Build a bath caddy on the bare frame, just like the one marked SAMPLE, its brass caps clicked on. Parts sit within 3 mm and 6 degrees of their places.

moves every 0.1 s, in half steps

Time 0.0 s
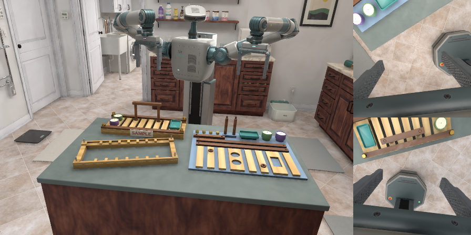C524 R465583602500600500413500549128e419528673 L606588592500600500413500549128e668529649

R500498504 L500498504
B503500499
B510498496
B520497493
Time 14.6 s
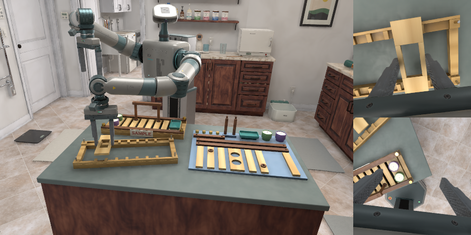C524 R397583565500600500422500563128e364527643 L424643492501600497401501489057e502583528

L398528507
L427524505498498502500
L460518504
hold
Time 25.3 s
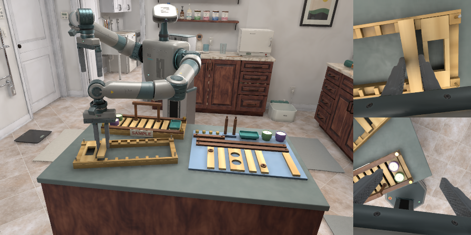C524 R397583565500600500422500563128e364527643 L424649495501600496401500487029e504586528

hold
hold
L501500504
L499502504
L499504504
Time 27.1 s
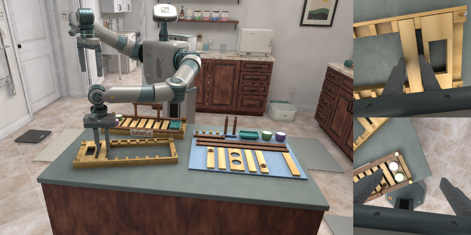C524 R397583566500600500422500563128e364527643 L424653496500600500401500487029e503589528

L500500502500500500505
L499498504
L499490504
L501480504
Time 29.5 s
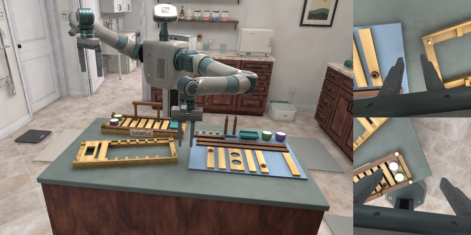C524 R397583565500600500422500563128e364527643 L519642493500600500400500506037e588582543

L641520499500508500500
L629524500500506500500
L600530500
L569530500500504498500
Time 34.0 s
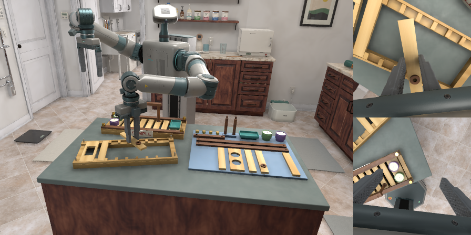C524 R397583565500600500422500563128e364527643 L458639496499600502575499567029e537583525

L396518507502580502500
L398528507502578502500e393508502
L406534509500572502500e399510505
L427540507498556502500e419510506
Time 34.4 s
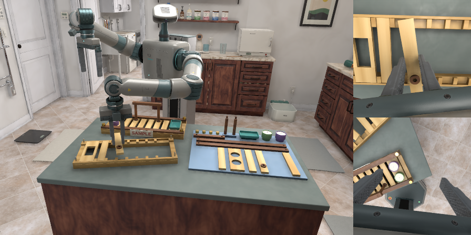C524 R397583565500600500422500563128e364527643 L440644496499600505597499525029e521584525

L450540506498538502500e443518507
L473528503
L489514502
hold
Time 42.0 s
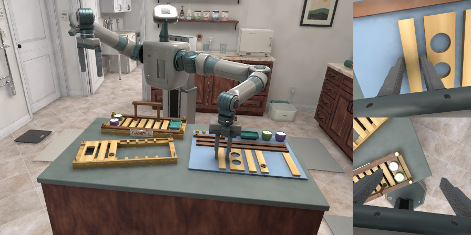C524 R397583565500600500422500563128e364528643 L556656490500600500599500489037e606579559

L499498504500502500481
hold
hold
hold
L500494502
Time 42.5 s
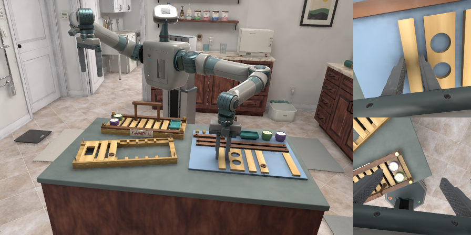C524 R397583565500600500422500563128e364528643 L556656490500600500599500488029e606579559

L495480503
L483464503500498500500
L452450506500496500500
L419444508500494500500
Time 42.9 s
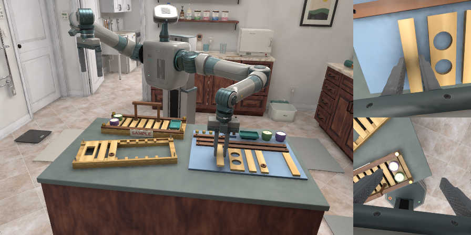C524 R398583565500600500422500563128e364528643 L552651490500600500599500489029e606579558

L389448512500494500500
L373454512500492500500
L365462513500492500500
L363468512500492500500
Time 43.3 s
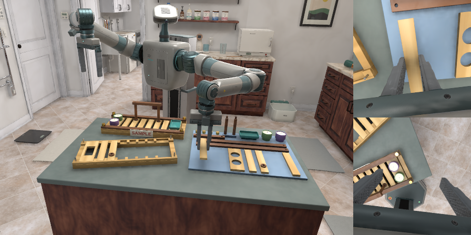C524 R397583565500600500422500563128e364528643 L533645492500600500600500494029e597581550

L360474514500492500500
L358476513500492500500e405514435
L356478513500492500500e397508436
L358482513502490500500
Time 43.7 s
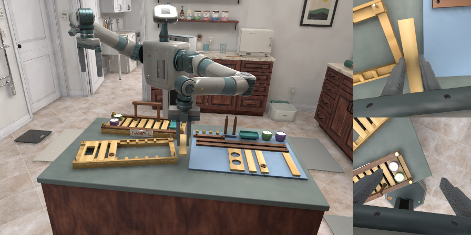C524 R397583565500600500422500563128e364528643 L510641493500600501600500498029e583584540

L358484513502490500500
L358488515502492500500
L358492515502492500500
L356494515502492500500
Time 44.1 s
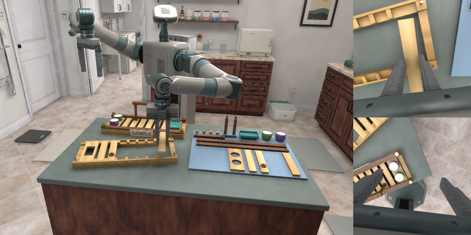C524 R397583565500600500422500563128e364528643 L487640495500600502600500503029e565585532

L356496513502492500500
L356500513502492500500
L356506513502490502500
L360514514502490502500e371510483
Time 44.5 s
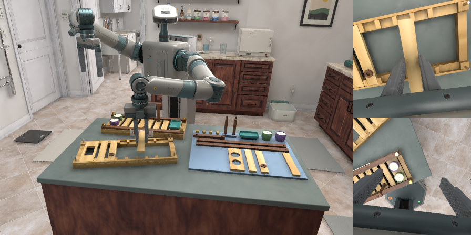C524 R397583565500600500422500563128e364528643 L465641497500600504600500508029e545587526

L370524514e378510489
L385534513500494500500e391512496
L416540511
L445538507498496502500
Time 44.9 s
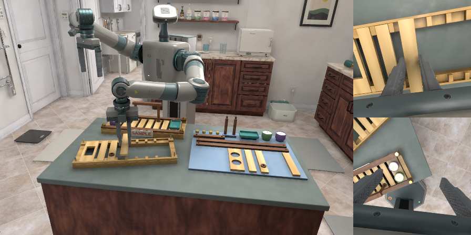C524 R397583565500600500422500563128e364528643 L447646498500600505599499511029e528589525

L473526504
L489514504
hold
L497498504500500500500
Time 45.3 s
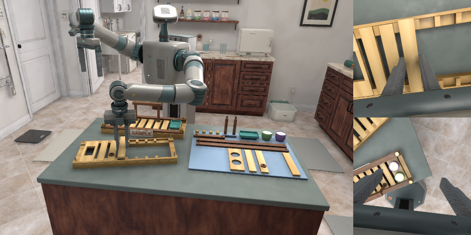C524 R398583565500600500422500563128e364528643 L445649498499600504599500513029e525590525

hold
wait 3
L500498502
L500500500
L498506500
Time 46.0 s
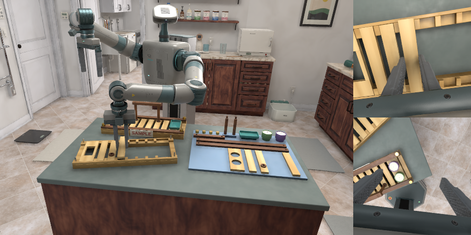C524 R397583565500600500422500563128e364528643 L445649498499600504599500513029e525590525

L500508500
L500508498498498500500
L500508498
L500508500494500499500
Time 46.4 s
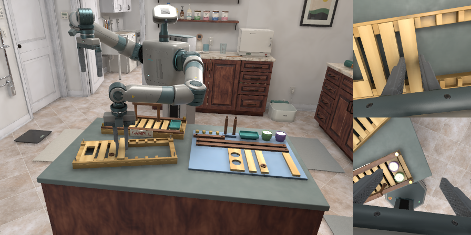C524 R397583565500600500422500563128e364528643 L445651497499600504599500513029e525591525

L500510502494500499500
L499512504494500499500
L499512504496500499500
hold
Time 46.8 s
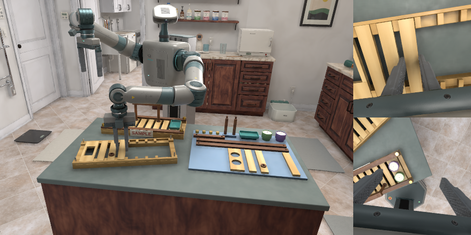C524 R398583565500600500422500563128e364528643 L445653497500600501599500513029e525592525

hold
hold
L499498504500500500510
L499498504500500500505
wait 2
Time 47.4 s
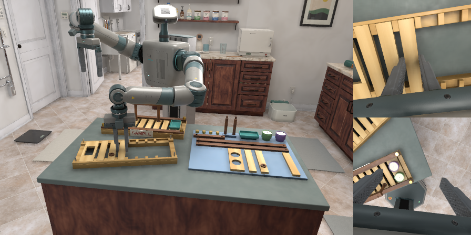C524 R397583565500600500422500563128e364528643 L445653497500600500599500513029e525592525

hold
hold
L500496502
L500490502
L502480502
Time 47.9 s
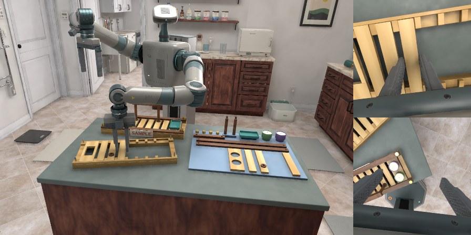C524 R397583565500600500422500563128e364528643 L445653498500600500599500513033e525592525

L505464503
L514452501500494500500
L547448500500476500500
L582452497498456500503
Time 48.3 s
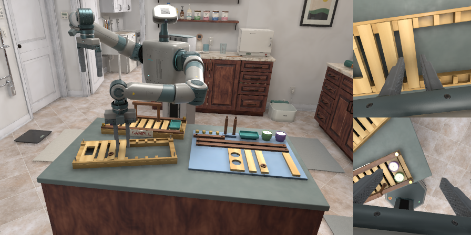C524 R397583565500600500422500563128e364528643 L447647497500600500599500516034e527590525

L614462493498438500500
L628472494500428500500
L634480493500422500500e617492516
L634484493502420500500e612488519
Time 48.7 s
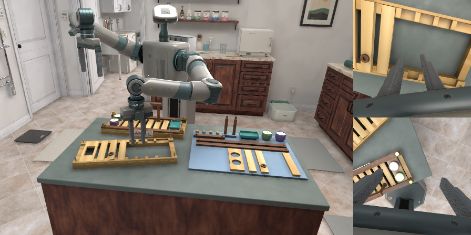C524 R398583565500600500422500563128e364528643 L466642496500600500586500550037e545588526

L634488493500418500500
L636490494500418500500
L636492496500420498500
L636494496502420498500
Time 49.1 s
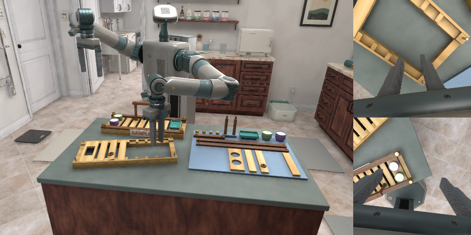C524 R397583565500600500422500563128e364528643 L485641494500600499560501580037e564586531

L634496493502420498500
L634496493500418500500
L636498494500420500500
L636498494500420500500
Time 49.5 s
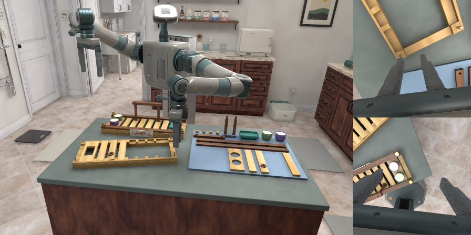C524 R397583565500600500422500563128e364528643 L506641493500600500520500598037e580585539

L636498494500420500500
L636500494500420498500
L634502493500420498500
L636504494500420498500
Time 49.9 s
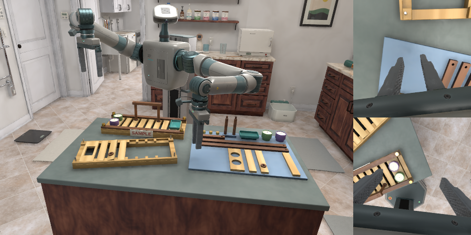C524 R398583565500600500422500563128e364528643 L531641491500600500470500595037e594582548

L634504493500418500500
L637504492500418500500
L636506494500420500500
L634508493500420500500
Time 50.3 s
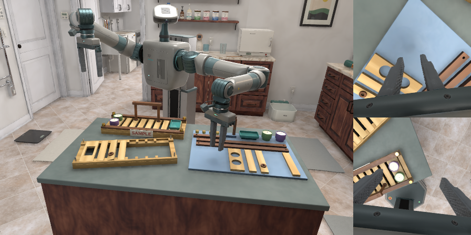C524 R398583565500600500422500563128e364528643 L552643490500600500431500573037e604579557

L634512493500420500500
L632516493498420500500
L630522492498422498500
L622526495498428498500e525492528
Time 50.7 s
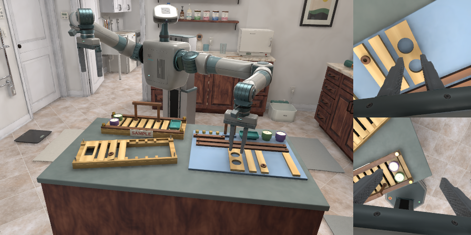C524 R397583565500600500422500563128e364528643 L573646488500600500407499537037e611575565

L597530496500446498500e514500519
L568530498500466500500
L539522500498482500500
hold
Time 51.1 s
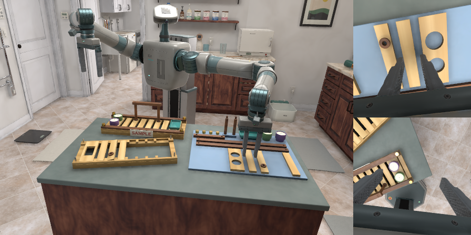C524 R398583565500600500422500563128e364528643 L586650487500600501401499514037e614575568

hold
hold
hold
hold
L500508502
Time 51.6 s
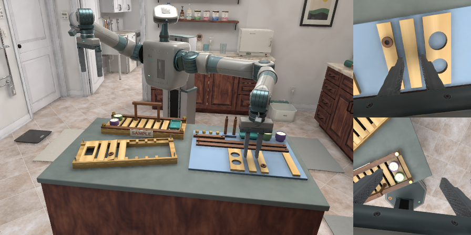C524 R397583565500600500422500563128e364528643 L587651487500600500401500511037e614575568

L500516502
L500522502
L500522502
L498518502
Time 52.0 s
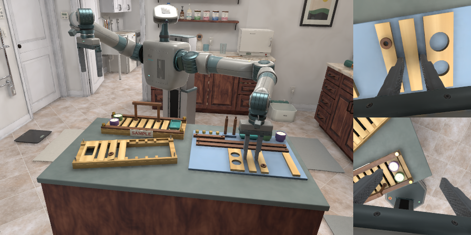C524 R397583565500600500422500563128e364528643 L587654487500600500401500511037e614575568

L498510502500500500500
L498504502
L500500502
hold
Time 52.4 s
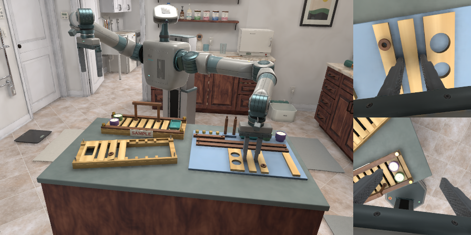C524 R397583565500600500422500563128e364528643 L587656487500600500401500511037e613575567

L502498502500500500481
hold
hold
hold
L495488503
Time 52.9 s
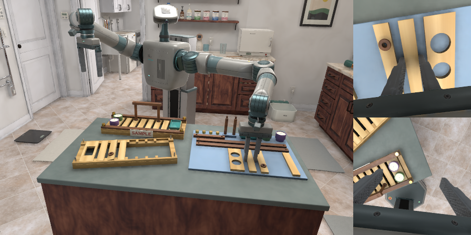C524 R397583565500600500422500563128e364528643 L587656487500600500401500511029e613575567

L487472505
L462456506500498500500
L427450509500496500500
L393452512500494500500
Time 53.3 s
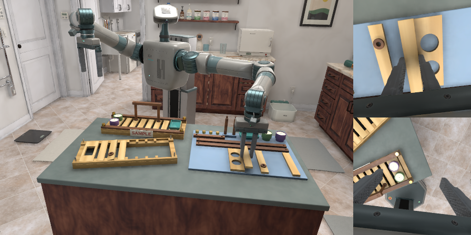C524 R398583565500600500422500563128e364528643 L580650488500600500401500510029e613575567

L370460514500494500500
L358468515500494500500
L354474517500492500500
L352476516500492500500
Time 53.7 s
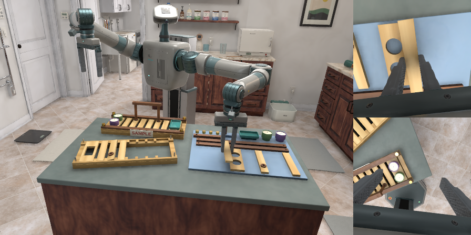C524 R397583565500600500422500563128e364528643 L561646489501600500400501507029e608577561

L351480518502492500500
L351482518500492502500
L351486518500492502500e428520434
L351488518500492502500
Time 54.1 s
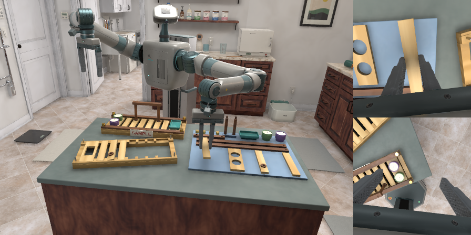C524 R397583565500600500422500563128e364528643 L534644492500600500400500502029e598581551

L352488516500492500500
L352490516498492500500
L350494516
L351494518496494501500
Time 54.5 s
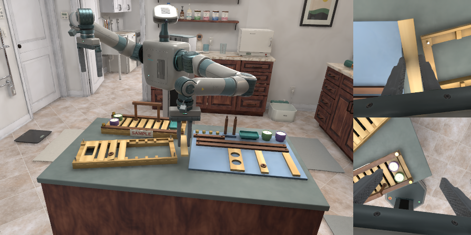C524 R397583565500600500422500563128e364528643 L511643494501600499400501498029e584584541

L349496518496494501500
L351498518496492501500e386514448
L351500518496492501500
L351504518496492501500
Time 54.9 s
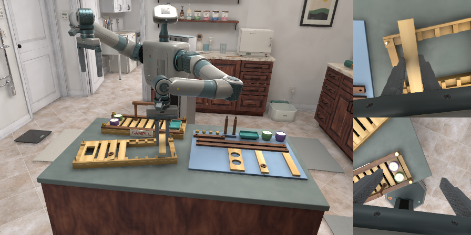C524 R397583565500600500422500563128e364528643 L487643496501600497400500493029e567587532

L351508518496492501500
L356512517496492501500
L364516517498492502500
L385520513
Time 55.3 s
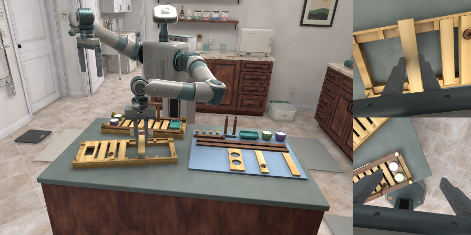C524 R397583565500600500422500563128e364528643 L464645498501600496401500489029e547590527

L414526511
L447524507
hold
hold
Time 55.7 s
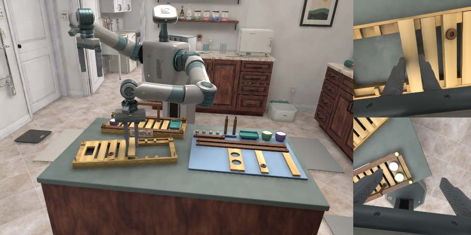C524 R397583565500600500422500563128e364528643 L456649499500600496401500488029e537592526

L497500504
hold
hold
hold
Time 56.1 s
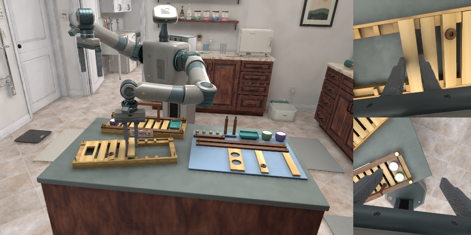C524 R397583565500600500422500563128e364528643 L455649499500600496401500488029e536593526

hold
L499498504500498500500
hold
L499502504
L500506502
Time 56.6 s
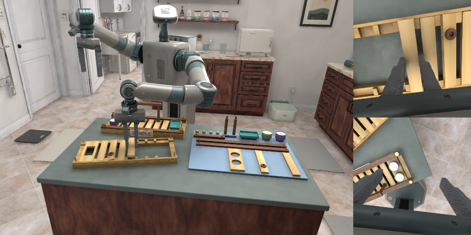C524 R397583565500600500422500563128e364528643 L455649499500600496401500487029e536593526

L501508504
L500508508502500498500
L500508508
L499510506504500501500
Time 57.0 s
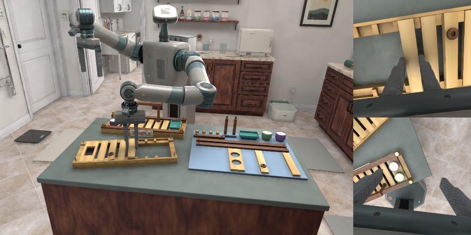C524 R397583565500600500422500563128e364528643 L456651499501600497401500487029e536593526

L499512504506500501500
L500512502506500501500
L500508502
hold
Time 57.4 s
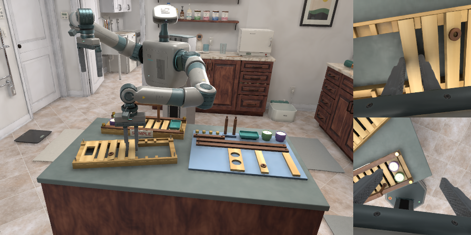C524 R397583565500600500422500563128e364528643 L456653499500600500401500487029e536595526

hold
hold
L500498502500500500510
L500498502500500500505
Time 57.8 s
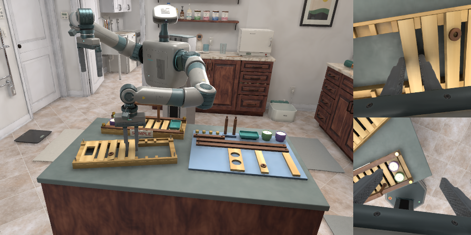C524 R397583565500600500422500563128e364528643 L456653499500600500401500487038e536595526

hold
L497498504
hold
hold
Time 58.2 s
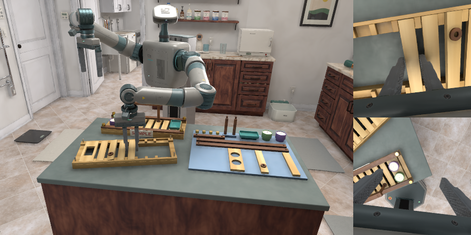C524 R397583565500600500422500563128e364528643 L455653499500600500401500487034e536595526

L500494502
L502486502e498490500
L500472502e493480496
L500460502e493478496
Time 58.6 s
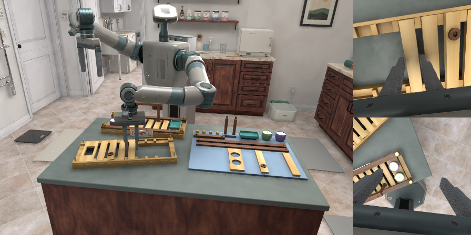C524 R398583565500600500422500563128e364527643 L455651499500600500401500487034e536593526

L480452500
L449450498
L420460493500500500466
L404482490
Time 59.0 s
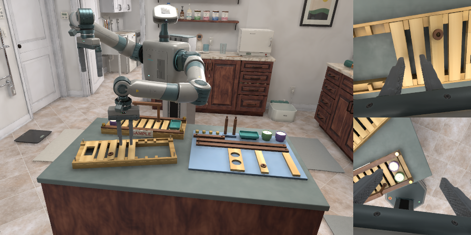C524 R398583565500600500422500563128e364528643 L449645499500600500401500487034e529590525

L412502490
L434518492
L462522498
L482516500
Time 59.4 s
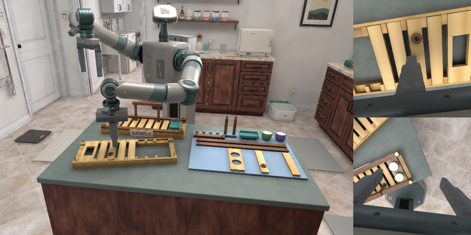C524 R397583565500600500422500563128e364528643 L437647497501600501401501487000e517590526

hold
hold
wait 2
L499502504
L501506504
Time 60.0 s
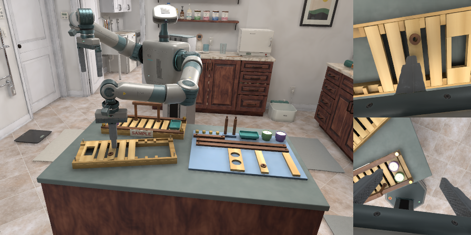C524 R397583565500600500422500563128e364528643 L437648497500600500401500487000e516591526

L501508504
L502510502
L500510502
L500510502
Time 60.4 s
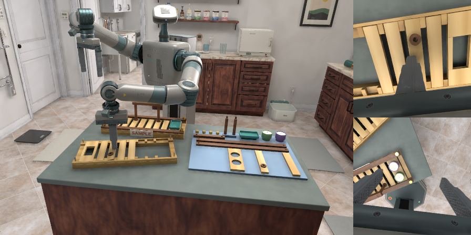C524 R397583565500600500422500563128e364528643 L437650497500600500401500487000e516592526

L499510504
L501508504
L501502504
L502494502
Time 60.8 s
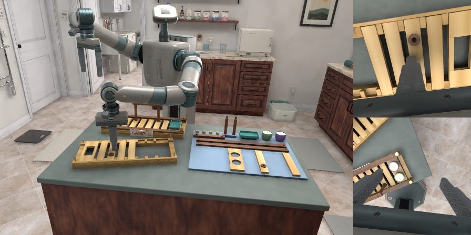C524 R397583565500600500422500563128e364528643 L437651497500600500401500487000e516593526

L500488502
L500484502
L500480502
L499482504
